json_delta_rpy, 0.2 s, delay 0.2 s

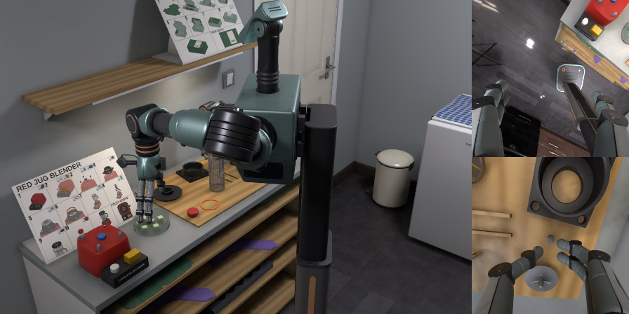R 387 -660 69, 0 0 -100, 92 -39 0, 20, tips 0 -20 146, 12 18 147, -12 18 146. L 314 325 445, 0 0 -100, 0 -100 0, 126, tips 0 75 145, 12 -74 147, -12 -74 147. Base. Camera -97 1391 1158, 16 -87 -46, -99 -17 -2

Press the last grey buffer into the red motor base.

{"right": {"position": {"x": -1.2, "y": -0.7, "z": -6.3}}}
